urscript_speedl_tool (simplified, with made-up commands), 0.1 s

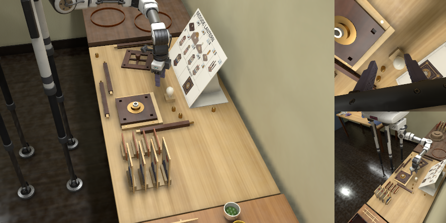R -6 1151 1380, 1 100 -1, 32 1 95, 56. Base. Camera 1275, 2 70 71, 100 -2 0

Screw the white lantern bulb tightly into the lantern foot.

speedl(in_tool([-0.128, 0.018, 0.000, -0.02, 0.00, -1.52]), a=5)
rq_move(126)
set_base([0.000, 0.000, 0.00])
